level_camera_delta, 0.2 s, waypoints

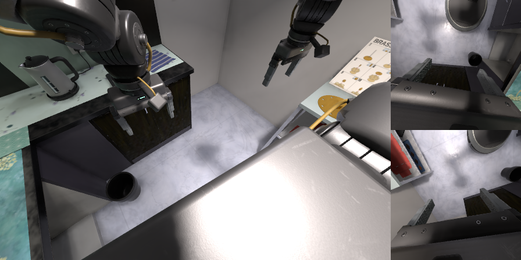R 304 321 453, 0 100 0, -87 0 -50, 110. L -123 313 241, 0 100 0, -87 0 -50, 110. Base. Head -30 56. Camera 647, 0 83 56, 100 0 0

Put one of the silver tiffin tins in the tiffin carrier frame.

R502499497500500500500 L502499497500500500500 B504500501
